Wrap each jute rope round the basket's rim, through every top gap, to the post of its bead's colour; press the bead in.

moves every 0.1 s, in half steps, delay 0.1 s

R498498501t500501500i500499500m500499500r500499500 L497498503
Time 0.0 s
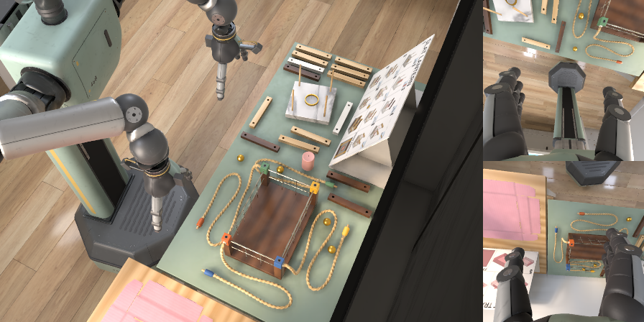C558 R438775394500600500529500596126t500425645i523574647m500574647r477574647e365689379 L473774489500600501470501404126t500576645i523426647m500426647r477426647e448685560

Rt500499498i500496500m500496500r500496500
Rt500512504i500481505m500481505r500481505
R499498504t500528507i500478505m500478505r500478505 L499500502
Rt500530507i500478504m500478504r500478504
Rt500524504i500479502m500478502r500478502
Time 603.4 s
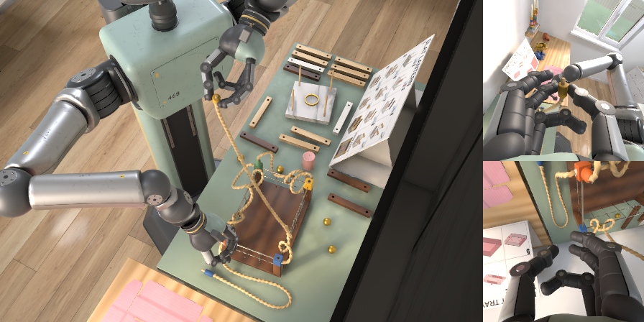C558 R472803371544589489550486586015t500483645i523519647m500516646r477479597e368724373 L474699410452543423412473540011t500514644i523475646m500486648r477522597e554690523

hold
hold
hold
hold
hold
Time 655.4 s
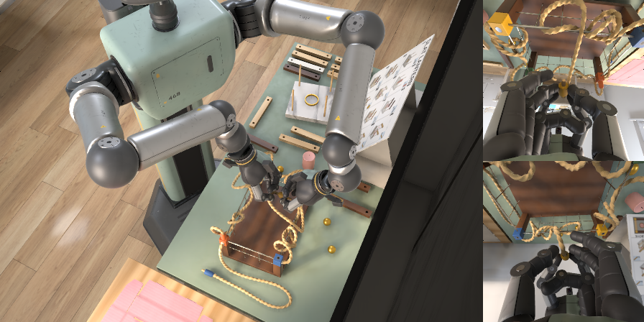C558 R500807415541590484535500594015t500484645i523520647m500516646r477479597e422710382 L509808412445581522462499407011t500515644i523475646m500486648r477522597e553719470

Rt500506500i500484496m500488498
hold
Rt500506500i500484495
hold
hold
hold
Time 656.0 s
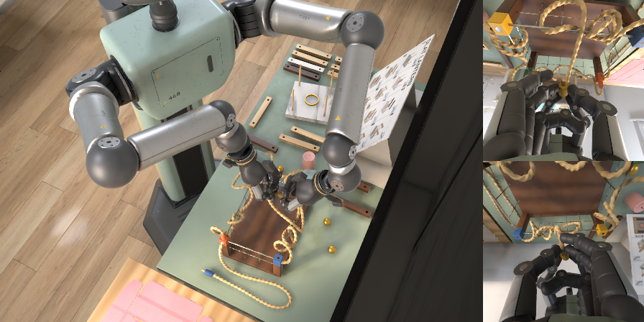C558 R500807415541590484535500594004t500488646i523503642m500509646r477479597e422710382 L510808411445581522462499407011t500515644i523475646m500486648r477522597e553719470

Ri500499500
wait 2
Lt500508500m500495499
Lt500510500
Lt500509499m500495499
Lt500506500m500493500
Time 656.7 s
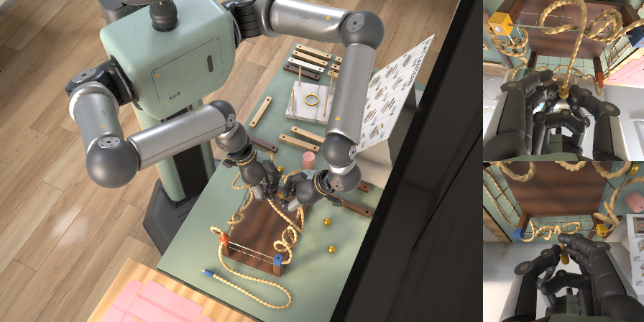C558 R500807415541590484535500594004t500488646i523501642m500509646r477479597e422710382 L509808412445581522462500407022t500522644i523475646m500482647r477522597e553719470

Lt500501501m500496500
Lm500498500
hold
hold
hold
R490500506 L525488492501500498500
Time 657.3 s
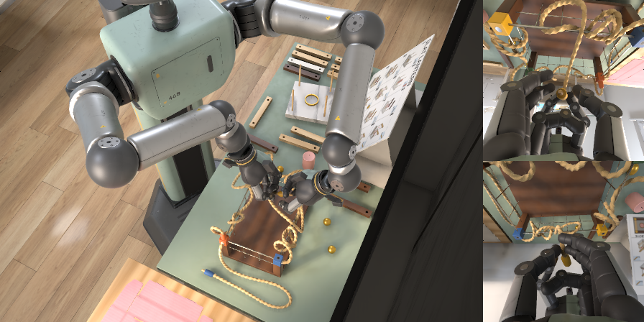C558 R500807415541590484535500594004t500488646i523501642m500509646r477479597e422710382 L509808412445581522462499407027t500524645i523475646m500479647r477522597e553719470

R486504513504498499500 L553480488499500496500
R494516521514498495500 L561498504495500488500
R503528528521498493500 L559524527493500481500
R510534532525498492500e481552472 L560536539490500476500e526502534
R512534532525498490500e478554473 L558538539490500475500e530512535
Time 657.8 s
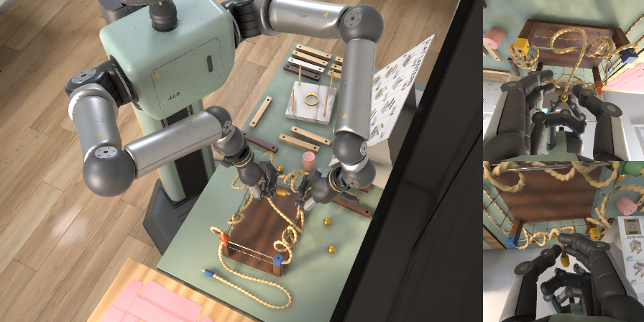C558 R499812420544590495534489593004t500488646i523501642m500509646r477479597e418718377 L524810413454587519462500407027t500523645i523475646m500479647r477522597e555715475

R509536534525498490500 L556538538490500475500e530518535
R508540531525498492500 L551542535492500477500e530526533
R506554522 L532554527495500486500e522536517
R506570514505500497500 L510564517
R507580512 L501572513
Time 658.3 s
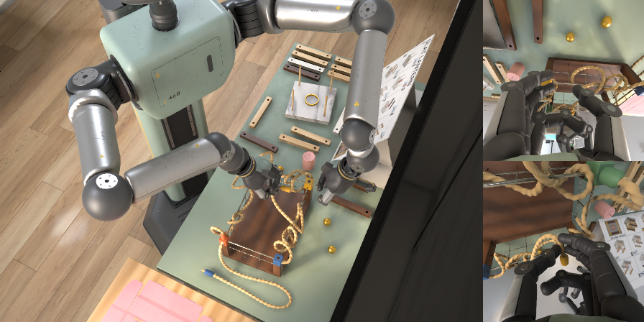C558 R502824428549586512532470590004t500488646i523501642m500509646r477479597e417734372 L536823422470594512462500407027t500523645i523475646m500479647r477522597e562723482

R508576510 L499566510
R507562512e526544505 L498542508
R509544513e523530506 L497514503
R504520507e512518501
R499506504
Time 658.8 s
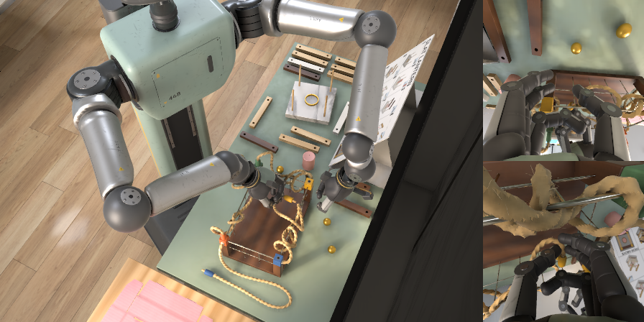C558 R505840430550586512532469590004t500488646i523501642m500509646r477479597e422744373 L537835423470594513462500408027t500523645i523475646m500479647r477522597e563728481

hold
hold
hold
hold
R505496505496480499500
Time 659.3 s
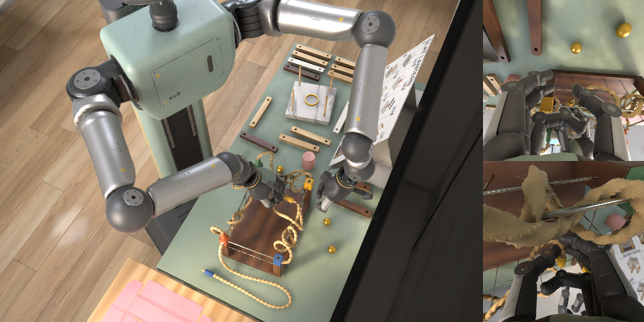C558 R505841431550586512532469590004t500488646i523501642m500509646r477479597e422745373 L537835423470594513462500408027t500523645i523475646m500479647r477522597e563728481

R514492510495462496500 L496498501
R520492503497472497500 L492502498499500502500
R522496494499490498500 L489504495501500502500
R525496492 L489504495501500502500
R523496492501502498500 L489504495501500504500
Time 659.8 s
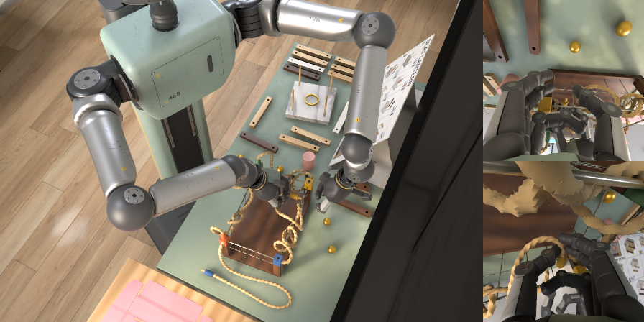C558 R510840431548585519514471595004t500488646i523501642m500509646r477479597e424744374 L535836422468594513462500407027t500523645i523475646m500479647r477522597e563729479

R514498495501502498500 L492502498
hold
hold
hold
L498498501
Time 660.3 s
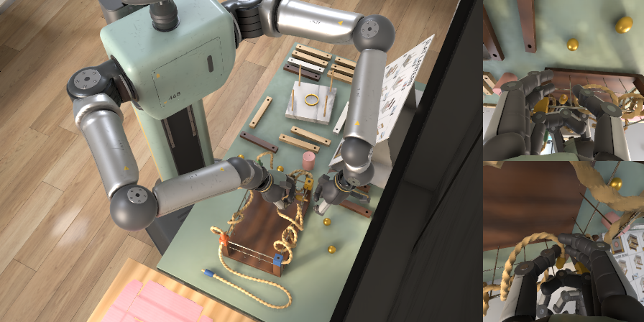C558 R513840430549585519514471595004t500488646i523501642m500509646r477479597e425745374 L534836422467593513462500407027t500523645i523475646m500479647r477522597e562730479

L496498501
R505498497498500499500 L489502501503500505500
R512498495496500499500 L482506499505500512500
R514498494496500501500 L479506500505500514500
R515498492496500501500 L481506501505500512500
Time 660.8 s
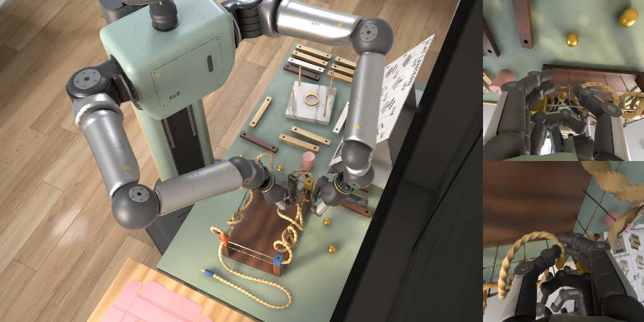C558 R515840429549585517514473595004t500488646i523501642m500509646r477479597e426745375 L531837422461591516462500407027t500523645i523475646m500479647r477522597e562732477

R515498492494500500500 L485502502
R513496491e516488509 L489500503
R505496495496500499500e511492505 L493498504
hold
hold
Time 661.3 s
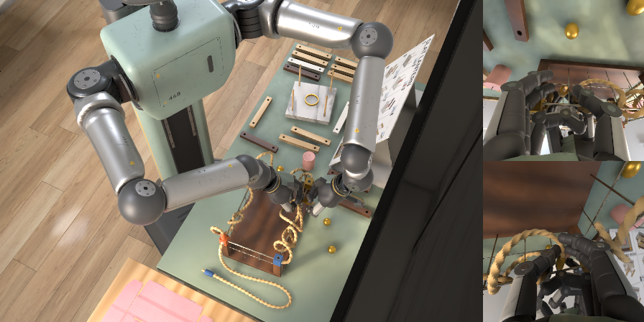C558 R518840427549586514514476596004t500488646i523501642m500509646r477479597e429743376 L529838422458589517462500407027t500523645i523475646m500479647r477522597e562733476

hold
hold
hold
L488500505504508499500
L479500507507516498500
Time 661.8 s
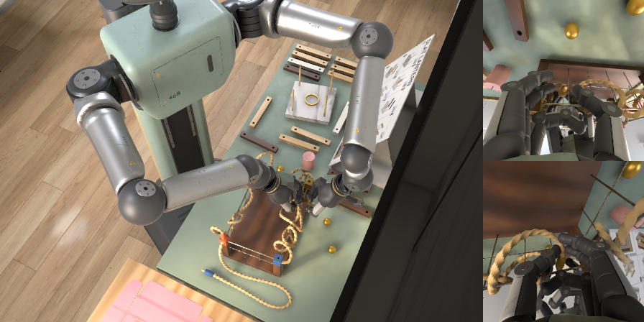C558 R518840427549586514514476596004t500488646i523501642m500509646r477479597e429743376 L529838422458589518462500408027t500523645i523475646m500479647r477522597e562733476

L482500503505512497500
hold
hold
hold
hold
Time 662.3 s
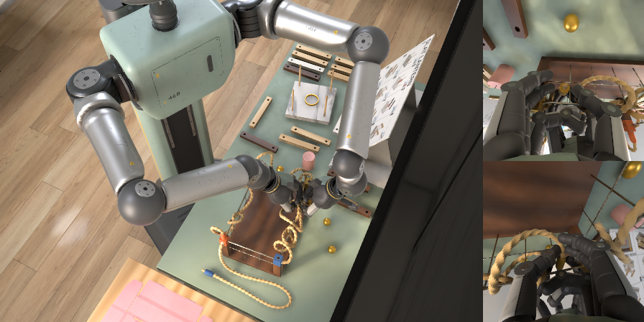C558 R518840427549586514514476596004t500488646i523501642m500509646r477479597e429743376 L527838423461589523455504411027t500523645i523475646m500479647r477522597e559732472

hold
Lt500493500m500505501
Lm500507500
Lm500507499
Lm500508498
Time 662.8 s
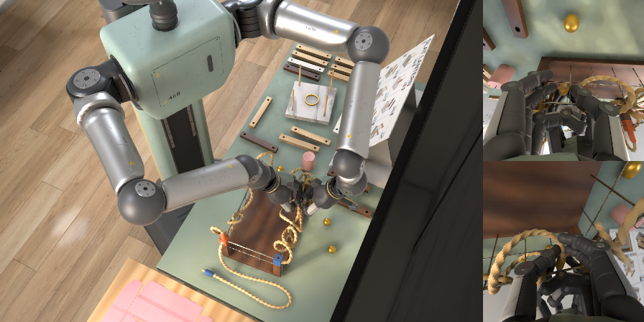C558 R518840427549586514514476596004t500488646i523501642m500509646r477479597e429743376 L527838423461589523455504411018t500519645i523475646m500483647r477522597e559732472

Lm500508498
hold
Lt500497500m500507498
Lt500496500m500508498
Lt500494500
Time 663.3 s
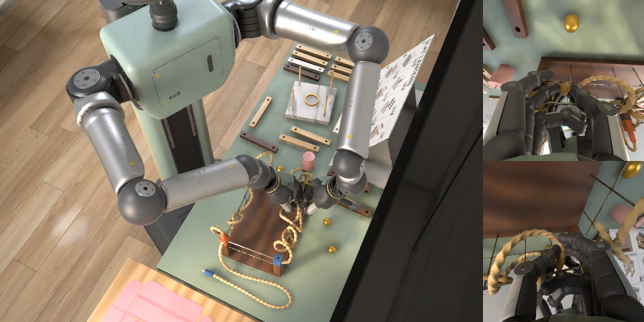C558 R518840427549586514514476596004t500488646i523501642m500509646r477479597e429743376 L527838423461589523455504411012t500518646i523475646m500488646r477522597e559732472

Lt500492499
Lt500491497
hold
Rt500491499i500511505m500510500
Ri500515504
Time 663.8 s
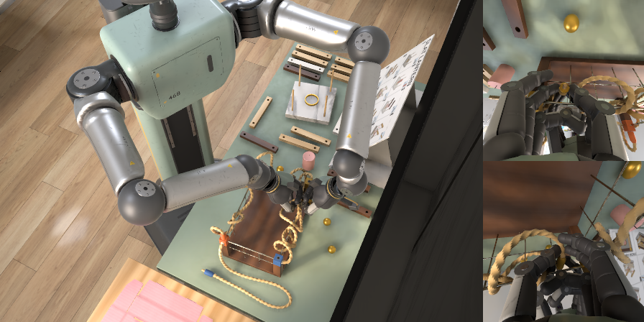C558 R518840427549586514514476596004t500488646i523501642m500509646r477479597e429743376 L527838423461589523455504411011t500516646i523475646m500487647r477522597e559732472

Ri500514503
Ri500513502m500505501
Ri500511501
hold
Ri500505500
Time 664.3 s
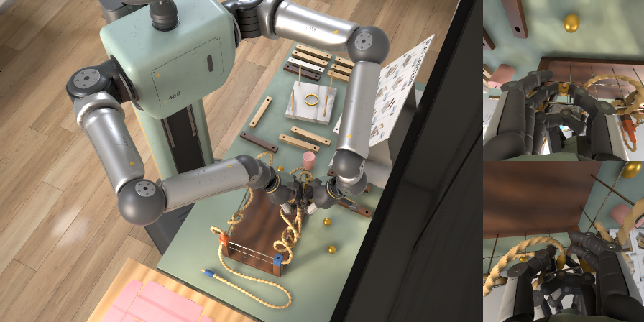C558 R518840427549586514514476596022t500479645i523521647m500519647r477479597e429743376 L527838423461589523455504411011t500515645i523475646m500486647r477522597e559732472

hold
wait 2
R491480502
R485462500
R480452499500500500500 L499496502498498499500
R475448499 L504496501497496497500
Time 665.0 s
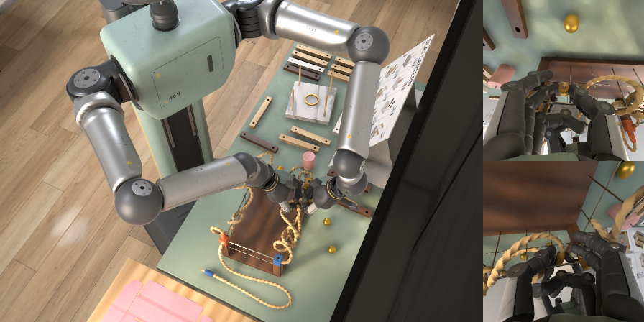C558 R516835427549586514514476596022t500479645i523524646m500519647r477479597e426739375 L527838423461589523455503411011t500515645i523475646m500486647r477522597e559732473

R469442500 L509494498495492496500
R466442501499502502500e469454493 L514492495491490495500
R464444509495506505500e492444508 L518486495490492491500
R466450520487512509500 L521482498494496486500
R465452528484518512500 L524480496494498484500
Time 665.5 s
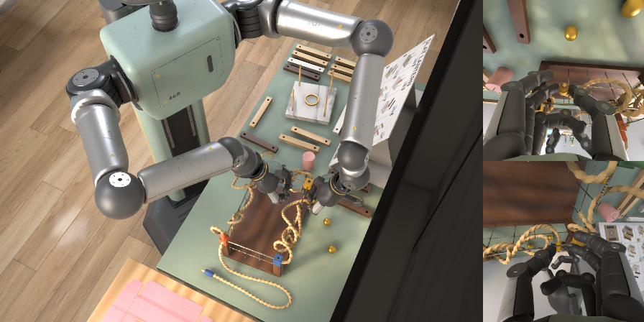C558 R509822427548587512517478596023t500479645i523524646m500519647r477479597e421729375 L530837422463592515461500408011t500515645i523475646m500486647r477522597e562731477

R465454528484520514500 L524480496492500483500
R465456528481520516500 L524478494493500481500
R468458526481520516500 L524476494493500481500
R478470519487514509500 L522466494493500481500
R487486509495508505500 L522458494491500479500
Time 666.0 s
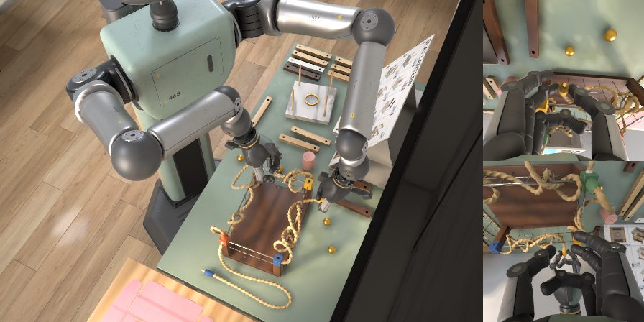C558 R500810433537592490535497594023t500479645i523524646m500519647r477479597e434710388 L538831420478597509462500408011t500515645i523475646m500486647r477522597e562725480

R493496502 L521454493491500479500
L519452493493500479500
L521448493492500477500
L519452497493500479500e488462507
L513468499495500488500e491474504
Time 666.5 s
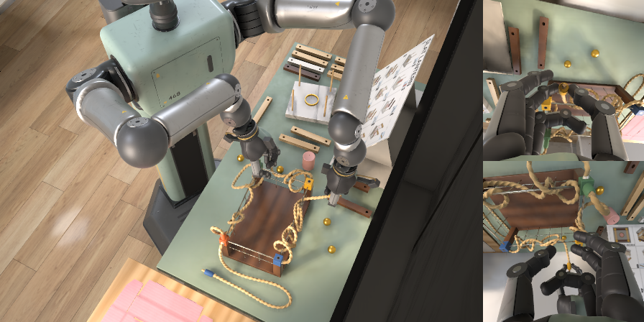C558 R499808434535593486538500592023t500479645i523524646m500519647r477479597e436708391 L544820418498600501462500408011t500515645i523475646m500486647r477522597e561716484

hold
L498500499501500498500
hold
hold
R496498501498500499500
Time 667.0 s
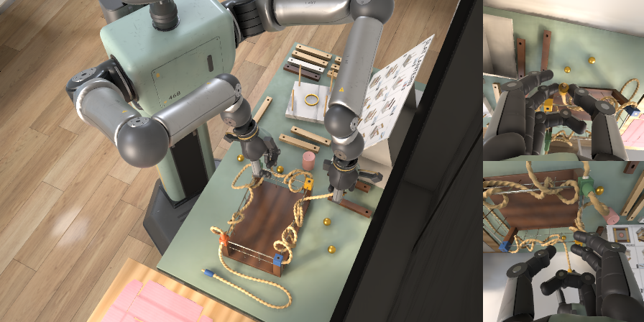C558 R499808434535593486538500592023t500479645i523524646m500519647r477479597e436708391 L547816417504600499462500408011t500515645i523475646m500486647r477522597e559712484

hold
L496496501
hold
L496498501
hold
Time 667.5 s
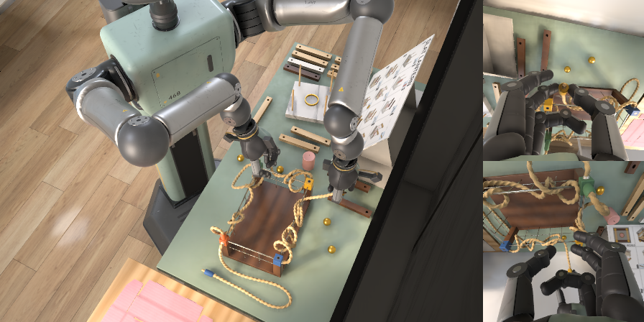C558 R499808434535593485538500592023t500479645i523524646m500519647r477479597e436708391 L546816417504600499462500408011t500515645i523475646m500486647r477522597e559712484

hold
hold
L500484500497500497500
L504470499496500493500
L506462500497500489500
L506462500497500489500
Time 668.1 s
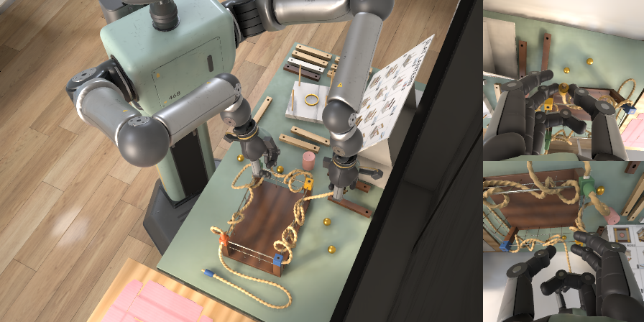C558 R499808434535593485538500592023t500479645i523524646m500519647r477479597e436708391 L547812417507600497462500408011t500515645i523475646m500486647r477522597e559711486

L504464499496500491500
L504468499496500491500
L504478499
L500490500499500498500
hold
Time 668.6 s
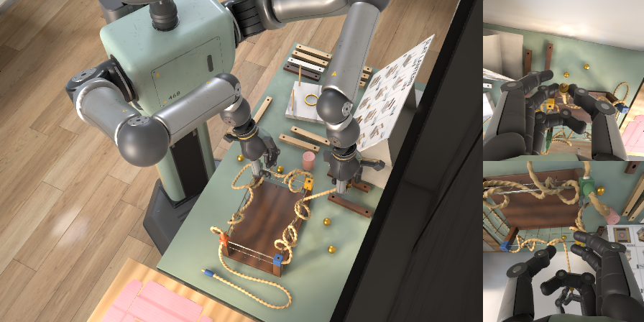C558 R498808434535593485538500592023t500479645i523524646m500519647r477479597e436708391 L549804417514599494462500408011t500515645i523475646m500486647r477522597e557706487

hold
L500490500499500498500
L504480499499500496500
L506476500499500496500
L506476502499500496500
